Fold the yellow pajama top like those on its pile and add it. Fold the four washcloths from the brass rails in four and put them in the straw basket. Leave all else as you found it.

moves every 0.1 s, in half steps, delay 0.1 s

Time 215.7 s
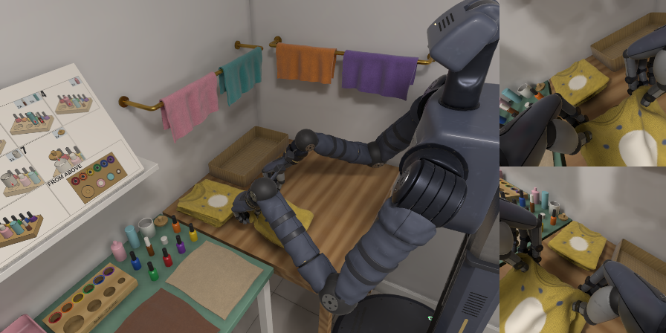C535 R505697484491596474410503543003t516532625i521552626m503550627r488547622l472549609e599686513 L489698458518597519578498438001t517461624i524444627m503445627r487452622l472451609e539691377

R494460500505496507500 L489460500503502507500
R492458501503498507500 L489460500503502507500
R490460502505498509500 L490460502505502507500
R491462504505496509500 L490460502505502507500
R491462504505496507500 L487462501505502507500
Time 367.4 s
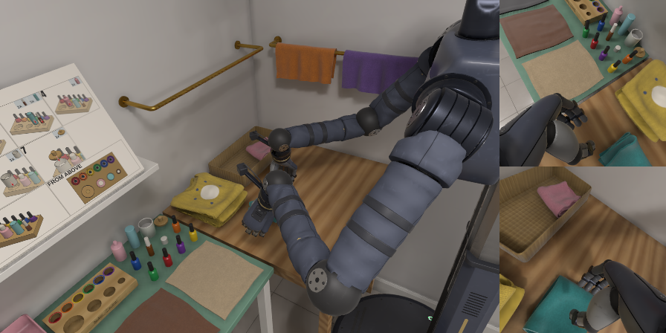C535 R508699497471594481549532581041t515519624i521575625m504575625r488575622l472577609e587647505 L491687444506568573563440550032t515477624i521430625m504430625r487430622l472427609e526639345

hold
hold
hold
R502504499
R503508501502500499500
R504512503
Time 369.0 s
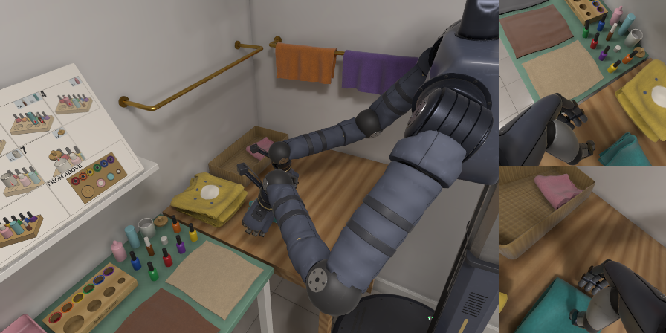C535 R511711499476596484549526583041t515519624i521575625m504575625r488575622l472577609e587648502 L491687444506568573563440550032t515477624i521430625m504430625r487430622l472427609e526639345

R500512500
R500510500
R500508500
hold
hold
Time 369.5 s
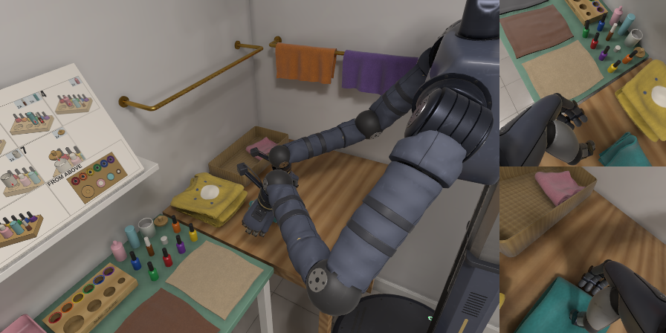C535 R510714499476596484548525584040t515519624i521575625m504574625r488575622l472577609e587648501 L491686444506568573563440550032t515477624i521430625m504430625r487430622l472427609e526639345

hold
Rt500506500i500495500m500496501r500495500l500495500
R499506498
Ri500495500m500496500r500494500l500495500
R502506499t500505500i500495500m500496500r500494500l500495500
R503506501t500505500i500495500m500496500r500494500l500495500
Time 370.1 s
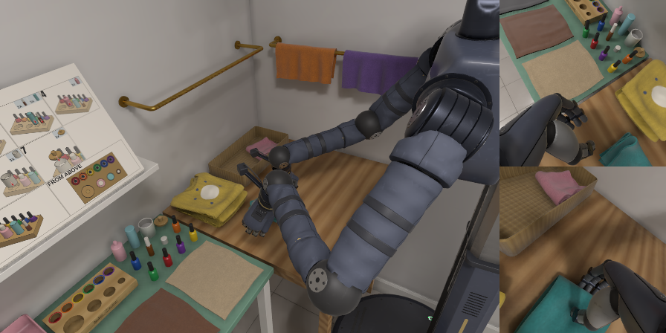C535 R510714499476596484548526584031t515523625i521569625m504569625r488568622l472571609e587648501 L491687444506568573563440550032t515477624i521430625m504430625r487430622l472427609e526639345

R501506502t500506500i500495500m500496501r500494500l500495500
R501506502t500507500i500494500m500496501r500494500l500495500
R503506501t500508500i500494500m500496501r500494500l500495500
R503508501t500503499i500494500m500495500r500494500l500495500
Ri500494500m500495500r500494500l500495500
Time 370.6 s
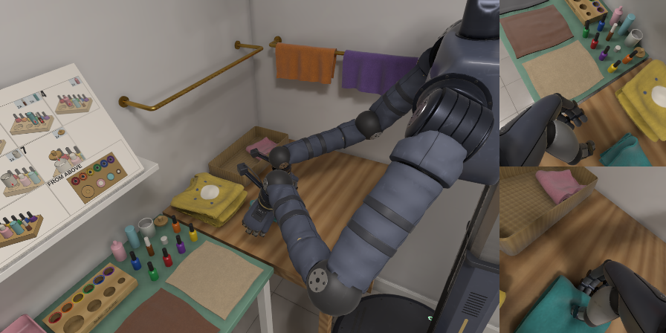C535 R510715499476596484548526584020t515526626i521561626m504561625r488559622l472563609e587648501 L491686444506568573563440550032t515477624i521430625m504430625r487430622l472427609e526639345

R504510503i500493500m500495500r500494500l501495500
Ri500493499m500495500r500494499l501495500
Ri500492499m500495500r500494499l500495500
R500508500i500493499m500495500r500495500l500495500
Ri500492498m500495500l500495500
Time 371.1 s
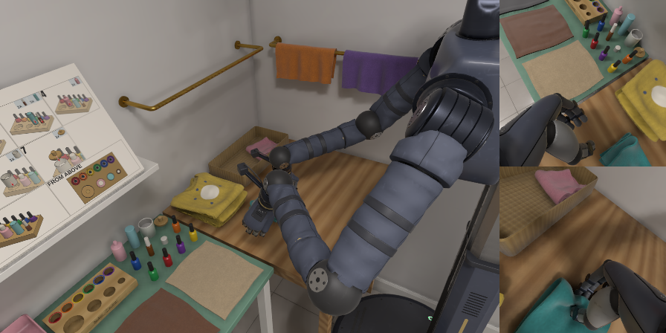C535 R510715499476596484548526584016t515523625i521554626m504554626r488550622l473556609e587649501 L491686444506568573563440550032t515477624i521430625m504430625r487430622l472427609e526639345

Ri500494498m500494499l500495500
Rt500508499i500497499m500498499
Rt502525494i498490496m500495497
Rt504541486i497482492m500491495
Rt506549477i497477487m501488493
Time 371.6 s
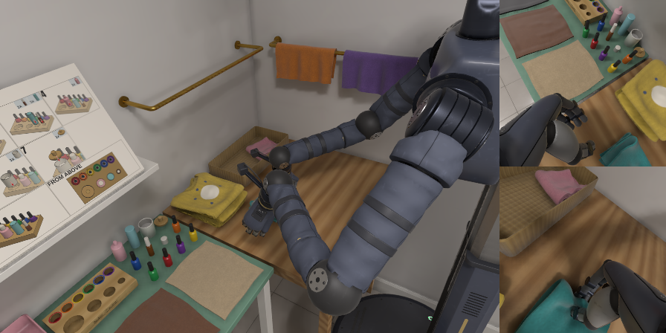C535 R510715499476596484548526584009t515525625i521548625m504550625r488547622l472549609e587648501 L491686444506568573563440550032t515477624i521430625m504430625r487430622l472427609e526639345

Rt506547477i497477487
Rt506547477m502488494
hold
Rm502487494
hold
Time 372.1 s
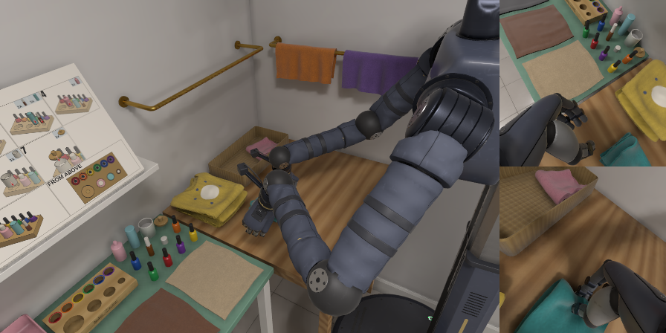C535 R510715499476596484548526584005t516529625i521548625m506549625r488547622l472549609e587648501 L491686444506568573563440550032t515477624i521430625m504430625r487430622l472427609e526639345

R502506499t505546477
R502498499498500501500m501486493e502498508
R501488497497500504500e507500514
R498476496498500505500
R497464495497500508500t506546477
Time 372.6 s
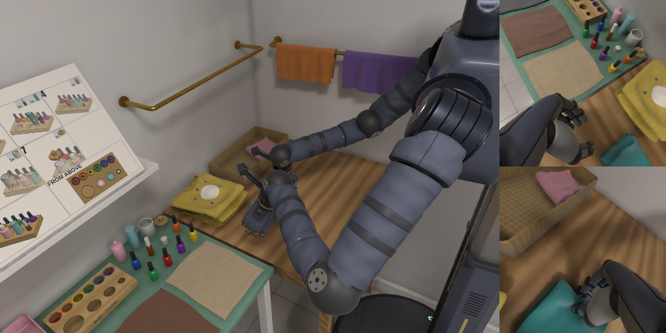C535 R510713499474595483548528583004t515529625i521549625m503549626r488547622l472549609e588648503 L491687444506568573562440550032t515477624i521430625m504430625r487430622l472427609e526639345

R498456496495500509500
R497454495496498511500
R495454494498498514500t506546476
R493454495499500516500
R490454494501500517500
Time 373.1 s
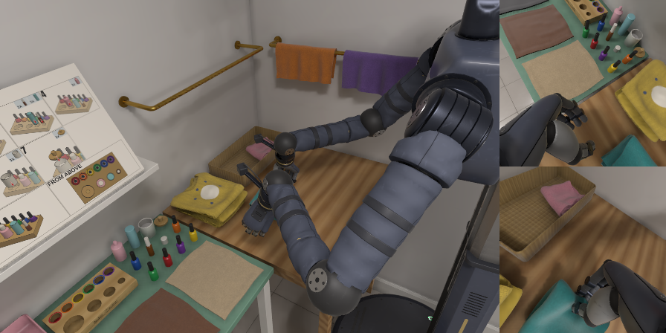C535 R509701497465592480544535583004t515529625i521549625m503549626r488547622l472549609e592649506 L491686444506568573563440550032t515477624i521430625m504430625r487430622l472427609e526639345

R489456496501500517500
R488456497501500517500e507496514
R487456500501498517500
R488456503504498518500
R489458505506500517500
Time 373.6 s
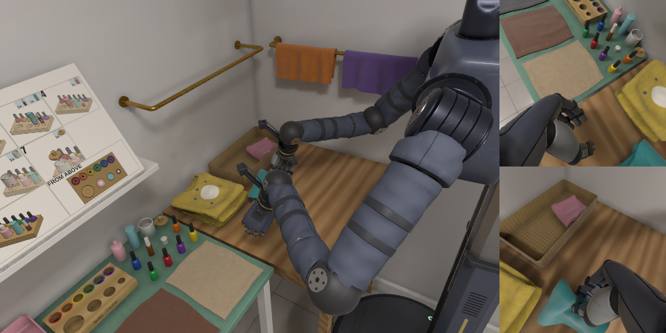C535 R506690496452586482538539584004t516529625i521548625m503548626r488547622l472549609e594649509 L491686444506568573563440550032t515477624i521430625m504430625r487430622l472427609e526639345

R487458506507500519500
R486458507507500519500
R486464509506500517500
R486470509504500513500
R490476507503498512500e500494513
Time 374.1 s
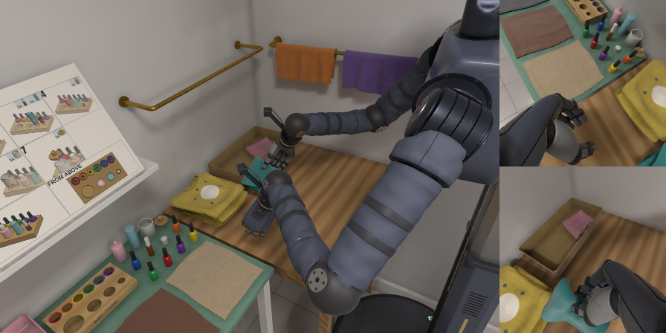C535 R501678499438577487531540586004t516529625i521548625m503548626r488547622l472549609e595649511 L491687444506568573563440550032t515477624i521430625m504430625r487430622l472427609e526639345

R494484505
R497492504502500504500
hold
hold
hold
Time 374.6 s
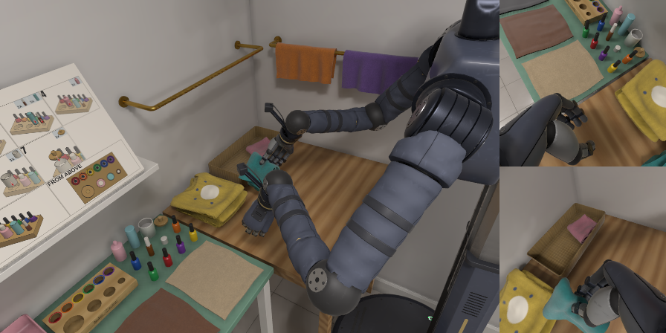C535 R500675500435575488529540587004t516529625i521548625m503548625r488547622l472549609e595648513 L491687444506568573563440550032t515477624i521430625m504430625r487430622l472427609e526639345

hold
hold
hold
hold
hold
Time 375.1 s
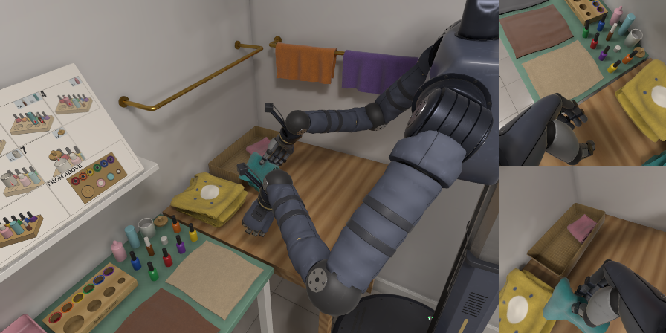C535 R500675500435575488529540587004t516529625i521548625m503548625r488547622l472549609e595648513 L491687444506568573563440550032t515477624i521430625m504430625r487430622l472427609e526639345

hold
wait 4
R498500501500498500500
R495498503502496499500
R489496505503492496500e491498495
R481494507505488493500e486498489
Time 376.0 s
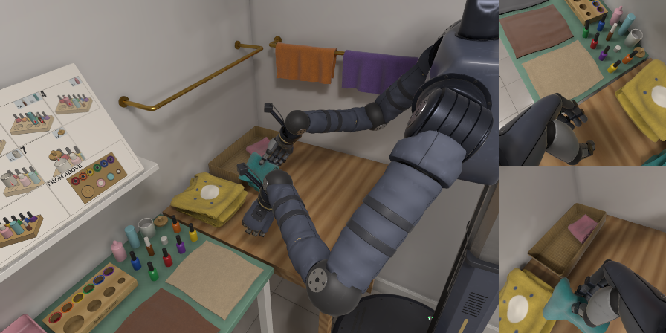C535 R499675500435575487528539588004t516529625i521548625m503548625r488547622l472549609e595648514 L491687444506568573563440550032t515477624i521430625m504430625r487430622l472427609e526639345

R474492510509482491500e482496486
R469490515513478489500e479494488
R466488521516474488500e477492489
R462486527520468486500e474490488
R462484532524464486500e474490488
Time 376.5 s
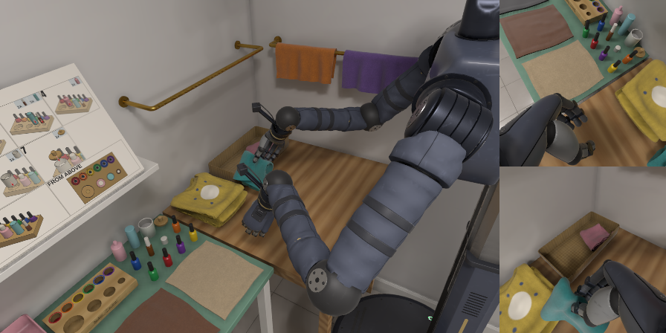C535 R493673503445582484515528595004t517529625i521549625m503548625r488547622l472549609e590646510 L491687444506568573563440550032t515477624i521430625m504430625r487430622l472427609e526639345

R462484536531462485500e476492487
R464484541535458485500e481494487
R466486545540454485500e490498489
R470488552546452489500t503546476e502504490
R475490559550450494500e514514491
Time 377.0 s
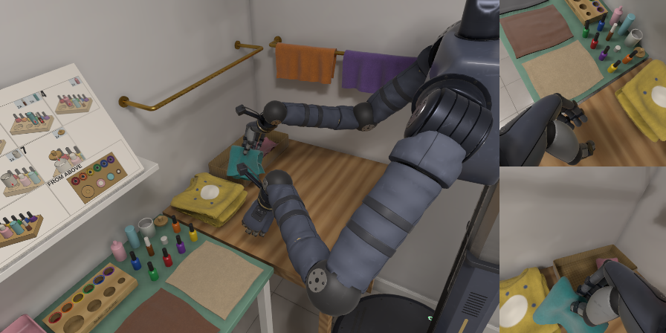C535 R483670514462592493481500598004t519530625i522549625m503548626r488547622l472549609e584644507 L491687444506568573562440550032t515477624i521430625m504430625r487430622l472427609e526639345

R481494562552450497500e527524492
R488498563552454502500e537530489
R493500559547460506500e540530485
R498504552539466508500e537526485
R502506546533474509500e532524484
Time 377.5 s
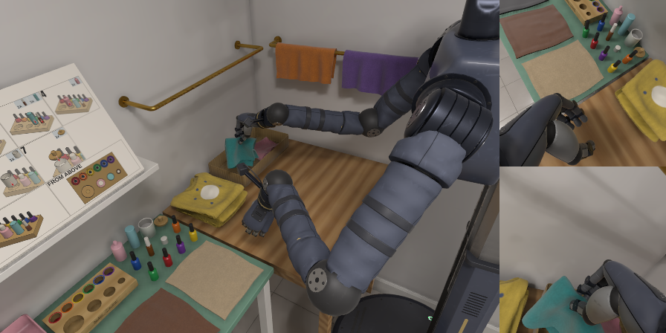C535 R478668531462591519443461572003t521532625i522551626m503548626r488547622l472549609e590649505 L491687444506568573563440550032t515477624i521430625m504430625r487430622l472427609e526639345

R504508540528480509500e527520483
R505508533524484508500e521516483
R505506529517488507500e515512486
R506506522512490507500e512510488
R505504515511494504500e508506489
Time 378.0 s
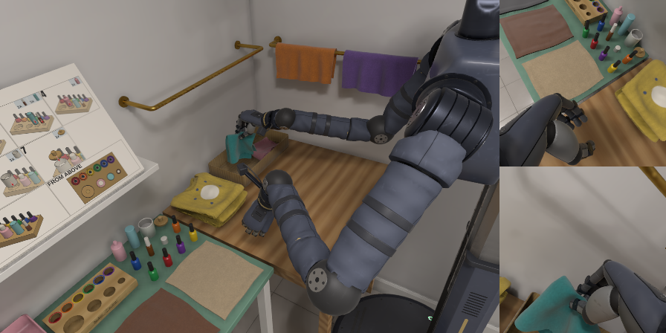C535 R478670541452582532435442550002t522533624i522552626m503548626r488547622l472549609e597654501 L491687444506568573563440550032t515477624i521430625m504430625r487430622l472427609e526639345

R504504509507496501500e504504494
Rt499543477
R500500500501500502500
hold
hold
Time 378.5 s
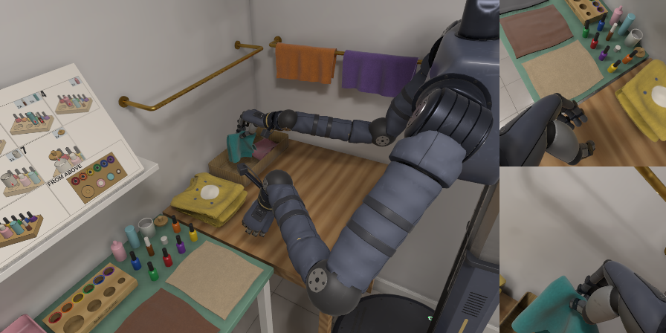C535 R479670544449579535435438544002t523533624i522552626m503548626r488547622l472549609e598655499 L491687444506568573562440550032t515477624i521430625m504430625r487430622l472427609e526639345

hold
hold
hold
hold
R498502501
R495508504499500498500e498494514
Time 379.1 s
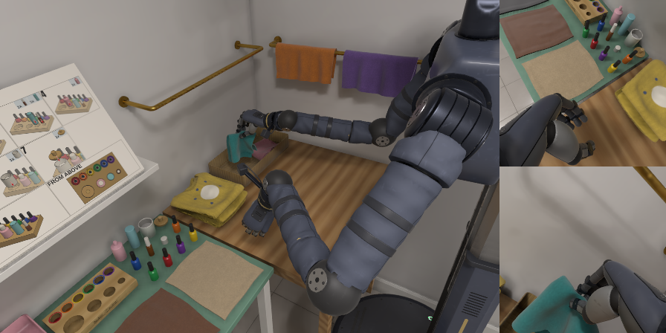C535 R479670544449579535435438544002t523533624i522552626m503548626r488547622l472549609e598655499 L491687444506568573563440550032t515477624i521430625m504430625r487430622l472427609e526639345

R494516505e496492520
R493520508499500498500e494492516
R490524507499500498500
R490524507499500498500
R489524505499500498500
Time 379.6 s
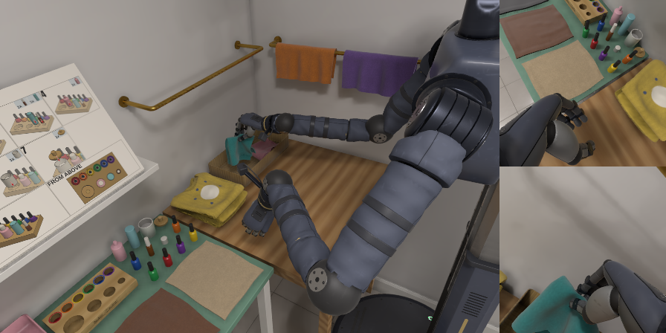C535 R477675545450580534434440545002t523533624i522552626m503548626r488547622l472549609e596653502 L491687444506568573563440550032t515477624i521430625m504430625r487430622l472427609e526639345

R492522506497500499500
R494518505
R495512504499500498500
hold
hold
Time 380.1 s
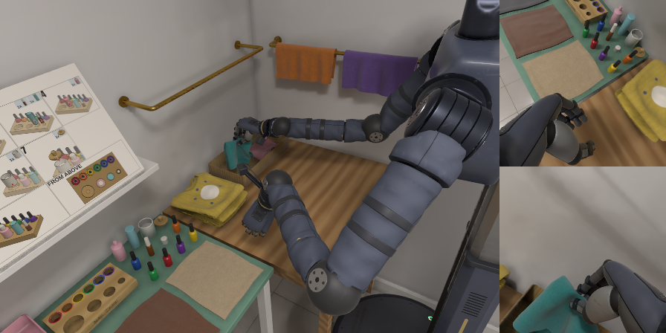C535 R475680547451581533433441546002t523533624i522552626m503548626r488547622l472549609e593652501 L491687444506568573563440550032t515477624i521430625m504430625r487430622l472427609e526639345

hold
hold
hold
hold
hold
R500500500
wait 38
Re503506505 Le497502499
R500498500e503512507 Le496508497
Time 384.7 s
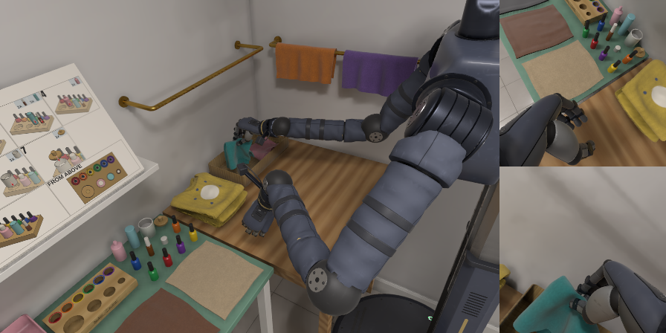C535 R475680547451581533433441546002t523533624i522552626m503548626r488547622l472549609e593652501 L491687444506568573563440550032t515477624i521430625m504430625r487430622l472427609e526639345

Re503518510 L500498500e495514498
Re503524510 Le493518499
Re503528512 Le492522497
Re504532513 Le490526498
Re502534514 Le488528499
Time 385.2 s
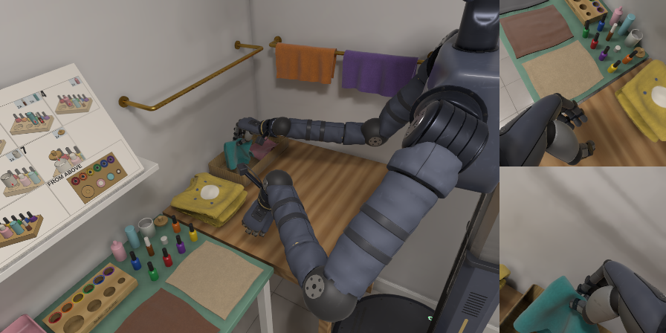C535 R475680547451581533433441546002t522533624i522552626m503548626r488547622l472549609e593657503 L491687444506568573563440550032t515477624i521430625m504430625r487430622l472427609e525643345

Re500536513 Le488530499
Re500536513 Le489530501
Re500536513 Le489530501
Re497536512 Le487530502
Re496534511 Le488530503
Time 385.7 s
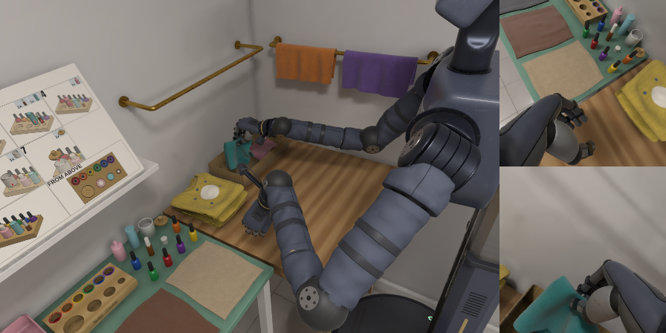C535 R475680547451581533433441546002t522533624i522552626m503548626r488547622l472549609e593666507 L491686444506568573562440550032t515477624i521430625m504430625r487430622l472427609e522650345

Re496530511 L500500500e490528503
Re495526509 Le490524503
R500500500e497522508 Le492520502
Re498516505 Le495514503
hold
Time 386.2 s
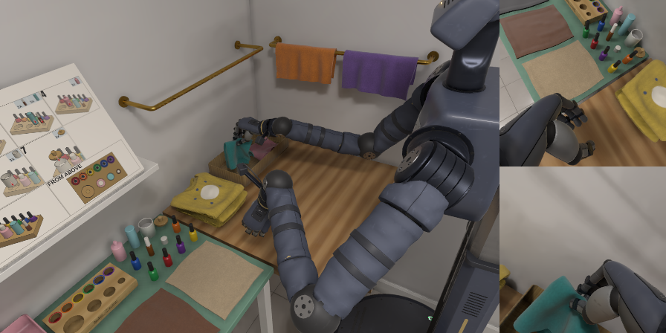C535 R474680547451581533433441546002t522533624i522552626m503548626r488547622l472549609e592674509 L491686444506568573562440550032t515477624i521430625m504430625r487430622l472427609e519657346

hold
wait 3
L500502500
hold
hold
R507500497
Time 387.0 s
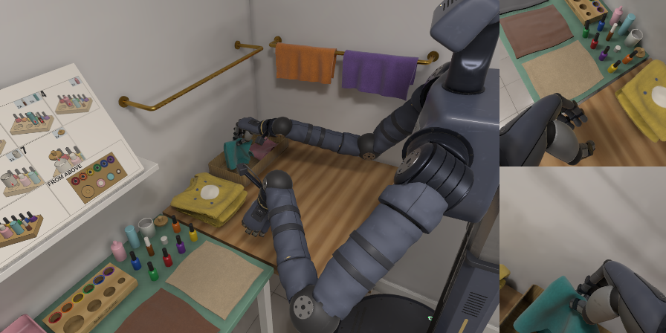C535 R474680547451581533433441546002t522533624i522552626m503548626r488547622l472549609e592675509 L491687444506568573563440550032t515477624i521430625m504430625r487430622l472427609e519658346

R513502494499500498500e514506515
R521504492498500496500e521504525
R524506491497500495500e522504518
R525510488496498495500
R523512489496498495500
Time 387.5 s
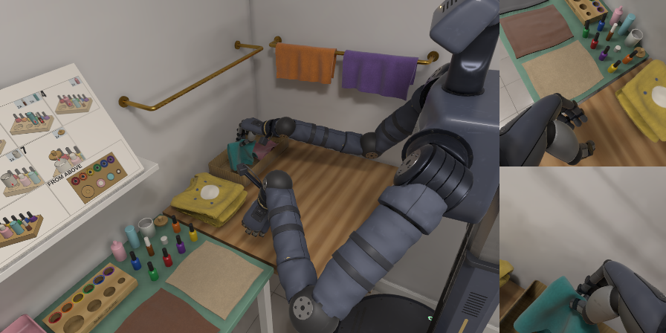C535 R478681545453582533432443546002t522533624i522552626m503548626r488547622l472549609e596676513 L491687444506568573562440550032t515477624i521430625m504430625r487430622l472427609e519659346

R518514491497500495500
R513516494497500495500
R506520495497500493500
R505526497495500494500
R502530499495500494500
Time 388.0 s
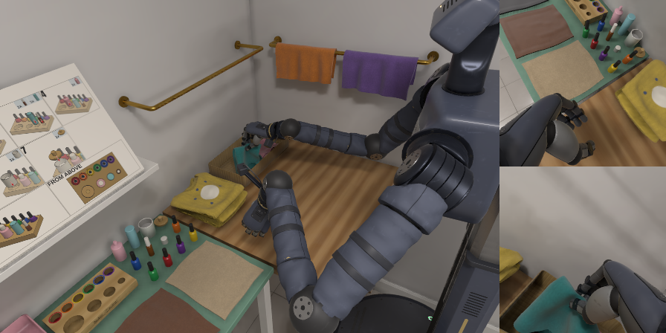C535 R483685543457585530429448547002t522533625i522552626m503548626r488547622l472549609e599678513 L491687444506568573563440550032t515477624i521430625m504430625r487430622l472427609e519659346

R502530499495500494500
R500526500497500495500
R496522502498500496500
R491520504
R486516509499500498500
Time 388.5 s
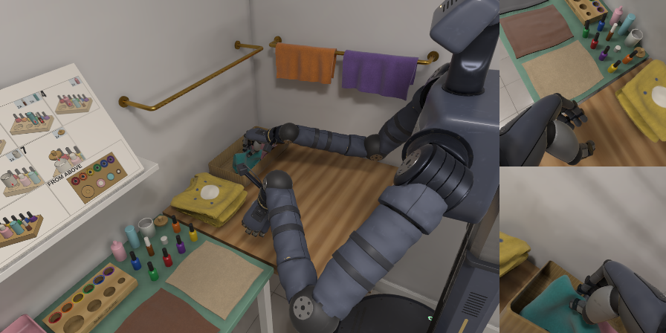C535 R483693543461588527427453549002t522533625i522552626m503547626r488547622l472549609e599678512 L491687444506568573563440550032t515477624i521430625m504430625r487430622l472427609e519659346

R482516513e485484516
R476514516499500498500e482476527
R476510518e479478521
R476506518
R480504514
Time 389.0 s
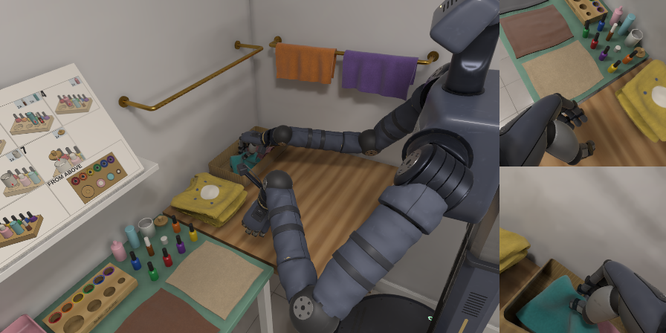C535 R478697546462589526426454550002t522533625i522552626m503547626r488547622l472549609e594674515 L491687444506568573563440550032t515477624i521430625m504430625r487430622l472427609e519659346

R485502510
hold
hold
hold
hold
R498500501
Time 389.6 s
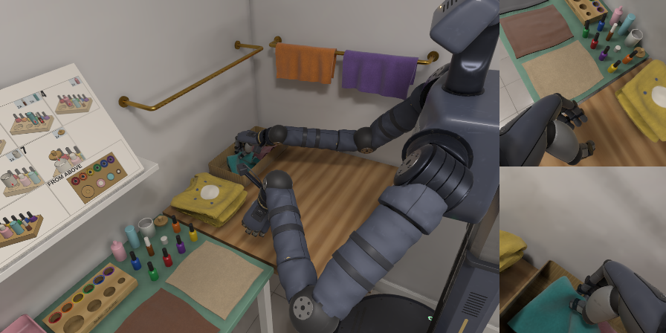C535 R475697548462589526426454550002t522533625i522552626m503547626r488547622l472549609e591672515 L491687444506568573563440550032t515477624i521430625m504430625r487430622l472427609e519659346

hold
hold
hold
R499500503499500498500
R494504505
R488506508496500497500
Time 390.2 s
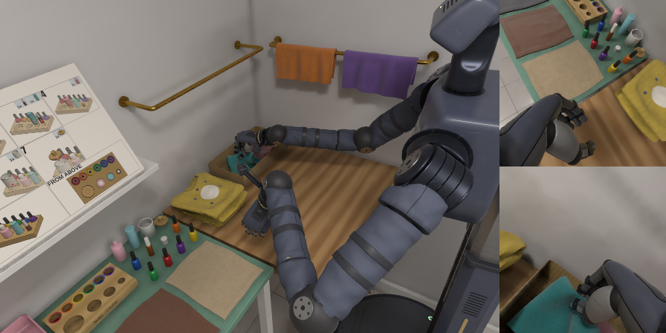C535 R474698549463589526426455550002t522533625i522552626m503547626r488547622l472549609e591672515 L491687444506568573563440550032t515477624i521430625m504430625r487430622l472427609e519659346

R485510510
R483512510498500496500
R483514510498500496500
R484514512498500496500
R484514512498500496500
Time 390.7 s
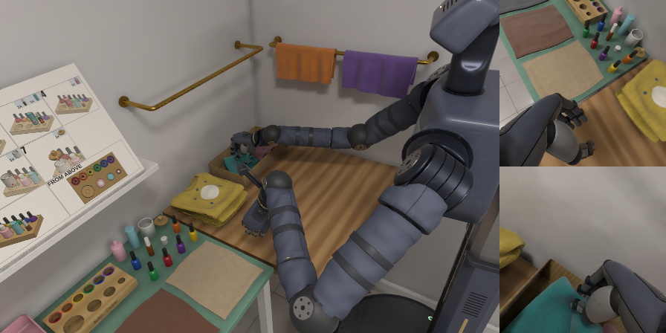C535 R470701551465591524425458551002t522532625i522552626m503547626r488547622l472549609e585668515 L491687444506568573563440550032t515477624i521430625m504430625r487430622l472427609e519659346

R485516511496500495500
R486518509496500495500
R486518509497500495500
R488520508497500493500
R490518507494500492500t499544476
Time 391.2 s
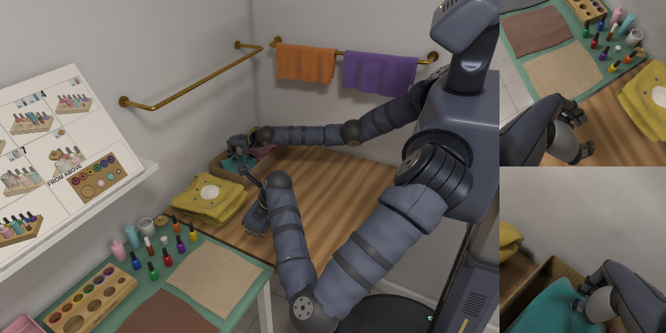C535 R466706554469593521423463552002t522532625i522552626m503547626r488547622l472549609e579663514 L491687444506568573563440550032t515477624i521430625m504430625r487430622l472427609e519659346

R492518506494500492500
R494514505
R496510502498500496500
hold
hold
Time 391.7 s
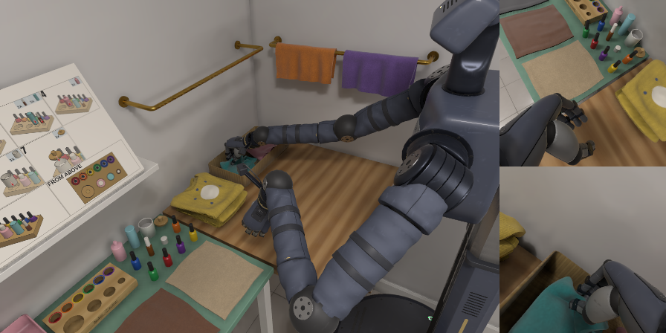C535 R464709555474595518421468553002t522532625i522551626m503547625r488547622l472549609e573657513 L491687444506568573563440550032t515477624i521430625m504430625r487430622l472427609e519659346

R501502502499500498500
hold
R500502500
hold
Rt499543478i496473486
R498500501t497533485i498483492m501497496r499505500l499505501
Rt494510496i499503498m500513500r499514501l498513501
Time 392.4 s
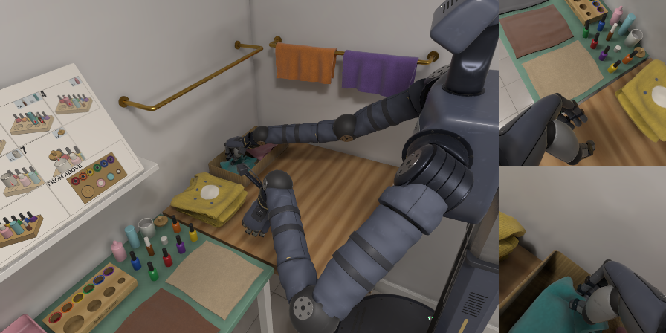C535 R464709555475595518421469553002t522532625i521551626m503547625r488547622l472549609e572657513 L491687444506568573563440550032t515477624i521430625m504430625r487430622l472427609e519659346

R498498501t493492500i500516500m500520500r499522500l500523500
R499496503t493489500i501518500m501516500r500517500l501517499
R499492503t494487501i501515499m501514500r501509499l501508499
R501492502t496491500i501506499m500506500r501503499l501503499
R500490500t498494499i500500499m500502500
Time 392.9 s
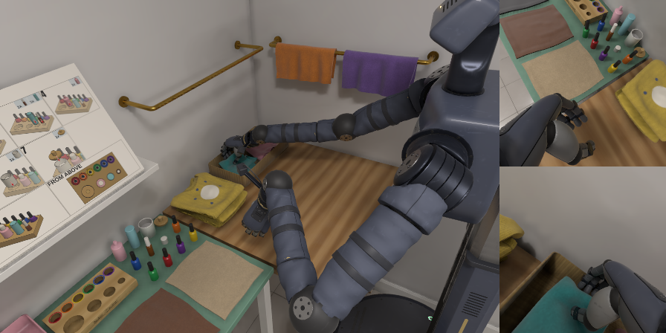C535 R464708555475595518421469553033t514523624i521572625m504570625r487570622l472571609e572656513 L491687444506568573563440550032t515477624i521430625m504430625r487430622l472427609e519659346

R500492500i500498500r500501500
R500492500t501501500
R500492500t502504500
R502492499t502504501
R501492497
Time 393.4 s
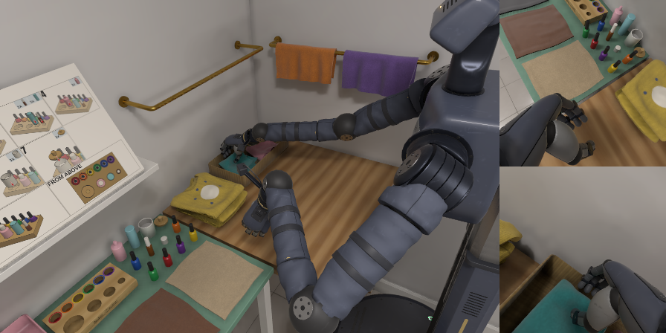C535 R464707556475595518421469553035t514521624i521571625m504571625r487571621l472573609e573656514 L491687444506568573563440550032t515477624i521430625m504430625r487430622l472427609e519659346

hold
R500494500
R500490500
R502484499
R505478497
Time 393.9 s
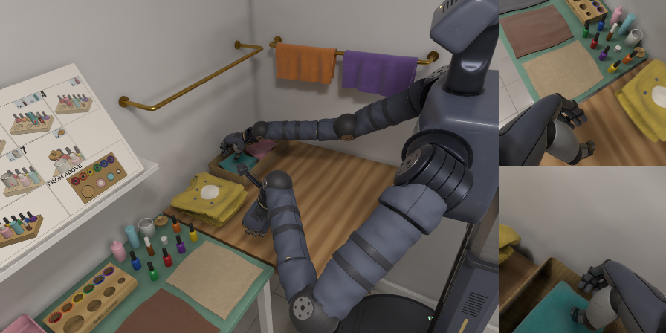C535 R464704555475595518421469553032t515523625i521571625m504571625r487571621l472573609e573657515 L491687444506568573563440550032t515477624i521430625m504430625r487430622l472427609e519659346

R507472497
R509468496
R511466495
R513466496497500499500
R517466499496500497500
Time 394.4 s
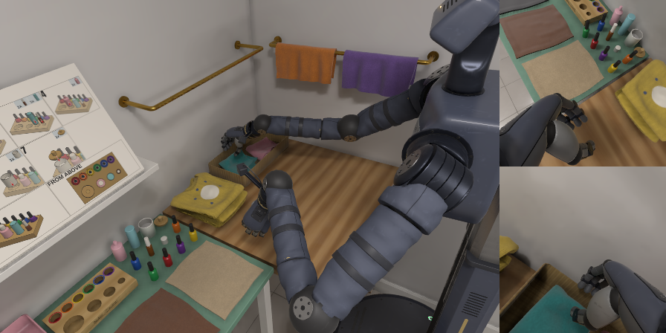C535 R466696554475595518421469553032t515523625i521571625m504571625r487571621l472573609e577659517 L491687444506568573563440550032t515477624i521430625m504430625r487430622l472427609e519659346

R521470501
R522476500498500496500
R521482501e517502516
R514486502
hold
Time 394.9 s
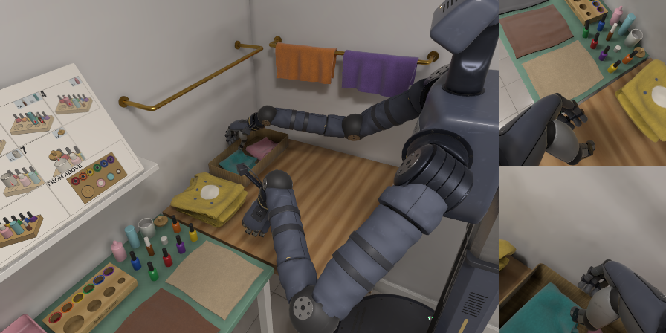C535 R471690554477596516421472554032t515523625i521571625m504571625r487571621l472573609e581661520 L491687444506568573563440550032t515477624i521430625m504430625r487430622l472427609e519659346

R503498501
hold
hold
R504500505497502499500t500495500i500504500m500504500r500505500l500505500
R511500510496504497500t500489500i500511500m500511500r500511500l500511500
R519500517496506497500
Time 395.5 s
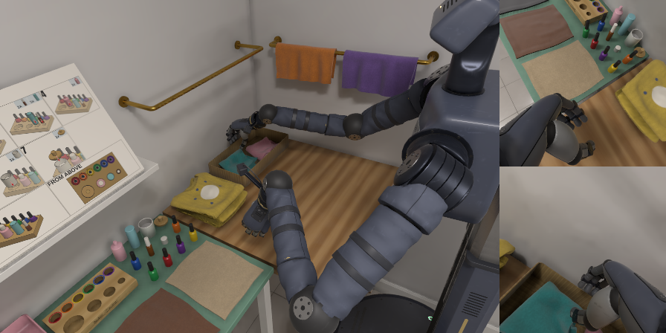C535 R473689555478596515421473555038t515521625i521573625m504573625r487574622l472576609e582661521 L491687444506568573563440550032t515477624i521430625m504430625r487430622l472427609e519659346

R526500521494508496500
R533504527491510495500
R534504530491512495500
R533506528493514495500
R532508529493514495500
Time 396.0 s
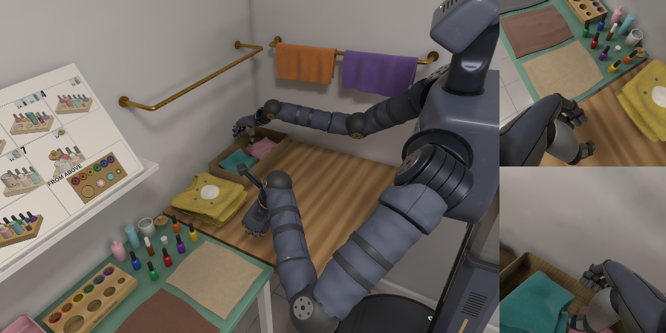C535 R481690561482598511425480563054t515513625i521581625m504582625r487582621l472584609e585661524 L491687444506568573563440550032t515477624i521430625m504430625r487430622l472427609e519659346

R532508529493512495500
R529508528490512494500
R529510528491512495500
R530510530493512495500
R531514532493512495500
